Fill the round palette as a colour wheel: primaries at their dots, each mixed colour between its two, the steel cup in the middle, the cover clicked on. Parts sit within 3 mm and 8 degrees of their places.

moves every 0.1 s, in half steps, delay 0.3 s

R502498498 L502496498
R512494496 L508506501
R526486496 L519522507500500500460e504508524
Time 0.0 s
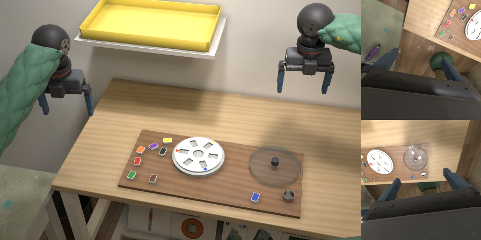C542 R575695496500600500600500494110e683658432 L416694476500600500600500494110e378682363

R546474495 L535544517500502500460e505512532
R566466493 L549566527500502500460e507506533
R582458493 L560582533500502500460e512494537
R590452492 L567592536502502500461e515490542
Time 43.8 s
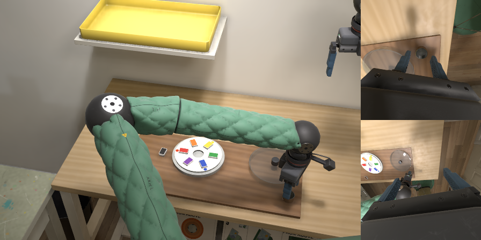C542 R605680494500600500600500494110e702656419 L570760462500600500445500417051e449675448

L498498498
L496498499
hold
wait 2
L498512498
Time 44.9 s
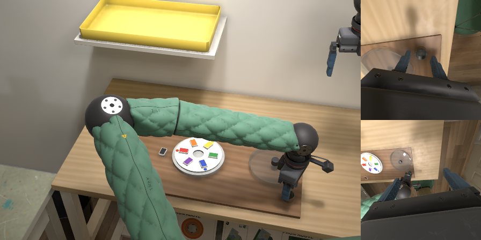C542 R605680494500600500600500494110e702657419 L570764462500600500445500417051e449677449

hold
L500498498500500500481
hold
hold
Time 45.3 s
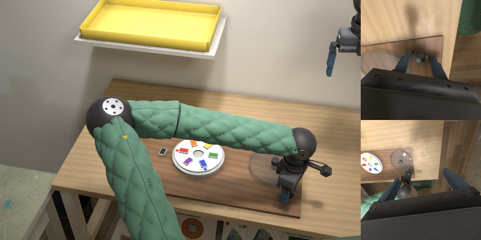C542 R605680494500600500600500494110e702657419 L570767462500600500445500417051e449677449

L500498498500500500497
hold
hold
hold
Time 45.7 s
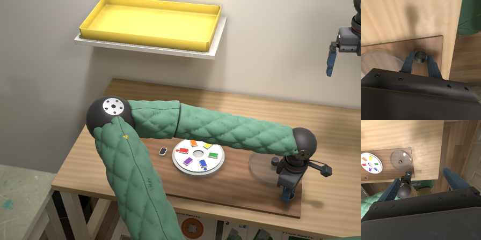C542 R605680494500600500600500494110e702657419 L570767462500600500445500417033e449678449

hold
L498480498
L494458501
L478436514
L455430525e457484473
L426444544e435494464
L408470555e425512462
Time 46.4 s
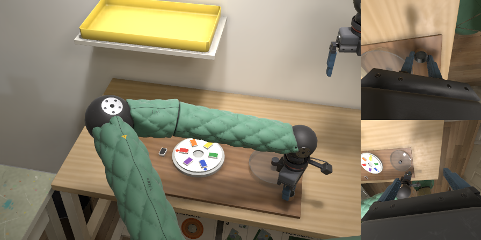C542 R605680494500600500600500494110e702657419 L569762462500600500445500417033e447675447

L397488565e423526462
L395496568e429530463
L399498565e438528466
L399496565502500500500e444530467
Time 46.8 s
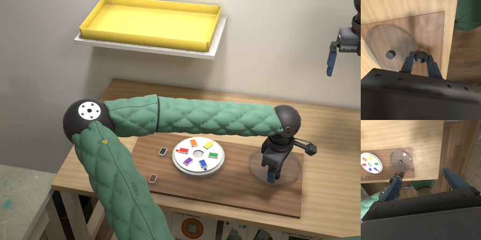C542 R605680494500600500600500494110e702657419 L553752472500600500445500417033e431675438

L399496563e448528468
L397498565e455528471
L395500566e461526474
L401502563e470526480
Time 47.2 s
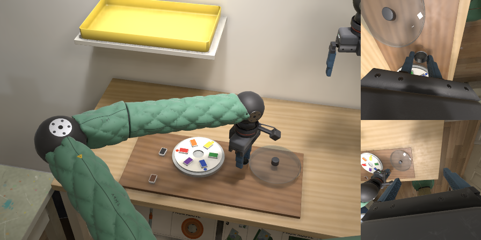C542 R605680494500600500600500493110e702657419 L532752486501600500445500417033e418680429

L414514555e478526487
L436524543e489526498
L465528522e499522506
L487524508
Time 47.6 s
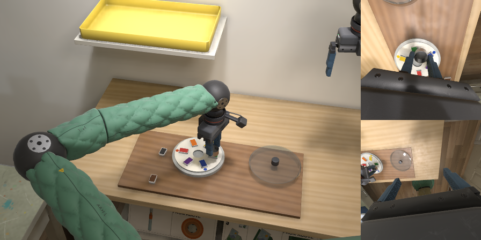C542 R605680494500600500600500494110e702656419 L510753500501600500445500417033e409685422

L500512500
L502502498
hold
hold
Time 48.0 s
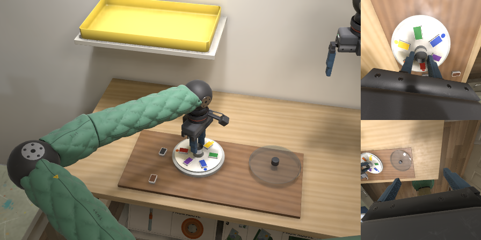C542 R605679494500600500600500494110e702657419 L503759505501600500445500417033e408688422

hold
hold
L504496497
L506494497
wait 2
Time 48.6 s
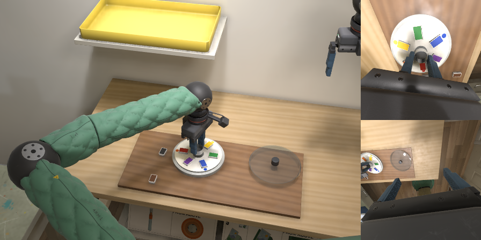C542 R605680494500600500600500494110e702657419 L503759505500600500445501417033e408688422

hold
L502504498
L502510498
L502512498
L500510500
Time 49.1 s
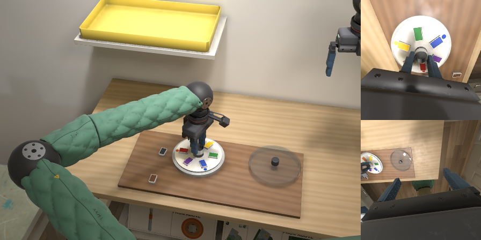C542 R605680494500600500600500494110e702656419 L503759504500600500445501417033e408688422

L502508498
L502506498
hold
hold
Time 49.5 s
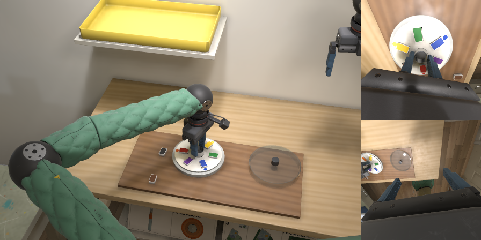C542 R605680494500600500600500494110e702657419 L503762505500600500445500417033e408690422

hold
L502498498500500500511
hold
hold
hold
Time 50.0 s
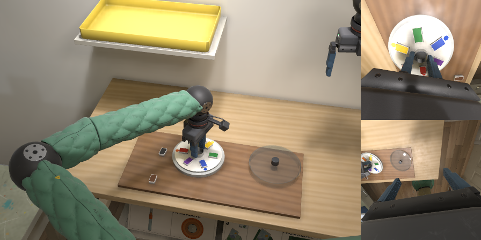C542 R605679494500600500600500494110e702657419 L503763504500600500445500417033e408690423

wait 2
L506478497
L515460495500500502497e518484513
L549454490e535474527
L582462481e551474542
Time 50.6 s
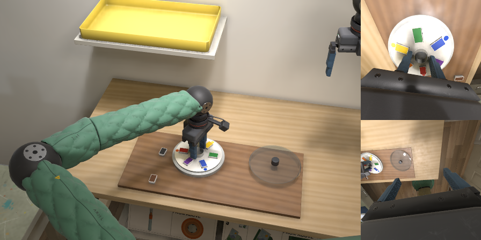C542 R605680494500600500600500494110e702657419 L503763504501600500445500417044e408690423

L610470476e568474556
L619482473e575482561
L625488472e579488562
L627490471e589488565
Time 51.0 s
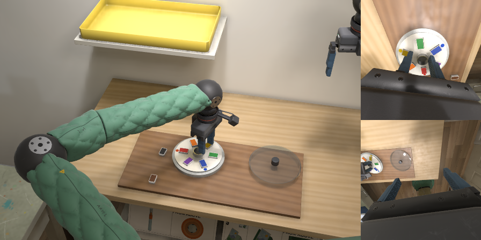C542 R605679494500600500600500493110e702657419 L515755502500600500445500417041e416683429

L623490472e590484558
L623488472e594484556
L609492474e587490549
L590498479e573498541
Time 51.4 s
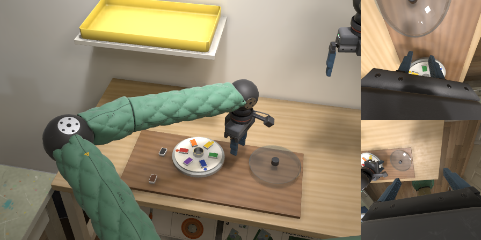C542 R605680494500600500600500494110e702657419 L537753498499600500445500417041e428680437

L559508486e551508530
L525512494
L506508497
hold
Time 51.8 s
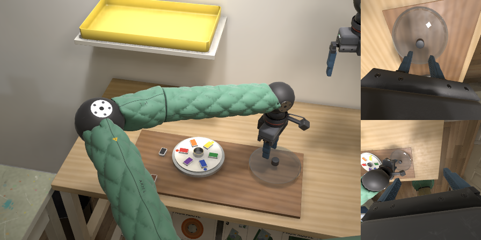C542 R605679494500600500600500494110e702656419 L560752493499600500445500417041e445676446

hold
L500498498
hold
hold
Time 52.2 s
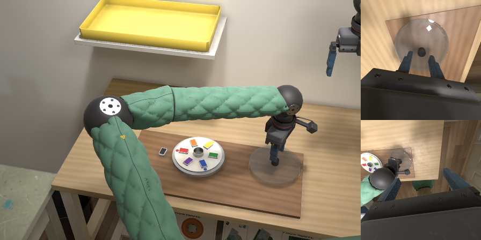C542 R605680494500600500600500494110e702657419 L564754492500600500445500417041e448676448

L498498498
L496498499
hold
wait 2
L497516496
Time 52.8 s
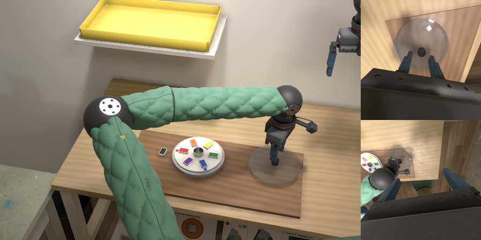C542 R605680494500600500600500494110e702657419 L564755492500600500445500417041e447677448

L495534495
L495540497
L498534498e506522511
L500520498e508514509
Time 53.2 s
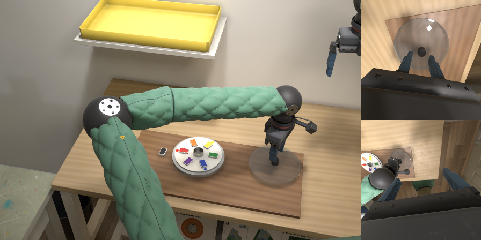C542 R605679494500600500600500494110e702657419 L563757492500600500445500417041e447679449

hold
hold
L499496496500500500474
hold
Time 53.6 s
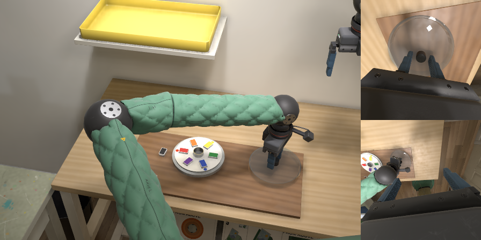C542 R605680494500600500600500494110e702657419 L563763492500600500445500417041e447681449

L500498498
hold
hold
hold
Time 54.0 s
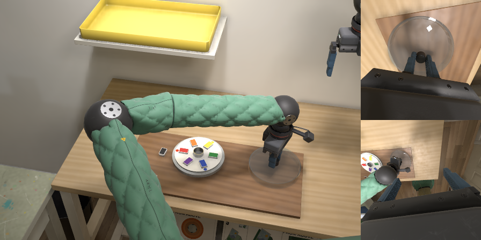C542 R605680494500600500600500494110e702657419 L563763492500600500445500417023e447681449

L498478498500500500490
L490458500
L462442506e475490484
L431440513e450488470
L398456521e431502461
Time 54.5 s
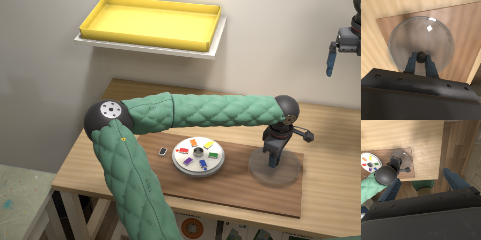C542 R605680494500600500600500494110e702657419 L563762492500600500445500417023e447680449

L378476524e418516455
L369490527e417524453
L371494527500500500500e423524452
L374494524e430526453
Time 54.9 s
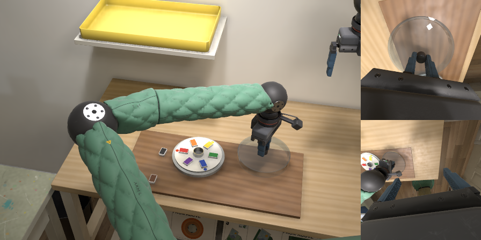C542 R605679494500600500600500494110e702657419 L547751495500600500445500417023e432678439

L372494525e433528452
L390498522e449524462
L408502519e463522472
L443506511e482520489
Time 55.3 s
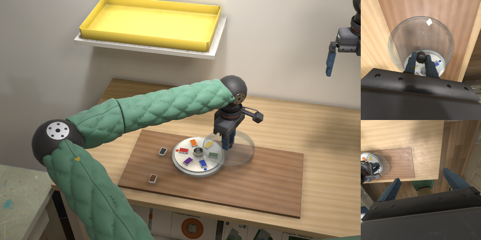C542 R605680494500600500600500493110e702657419 L520751501501600500444500417023e415682427

L474512504e496514501
L494508501
L500500498
hold
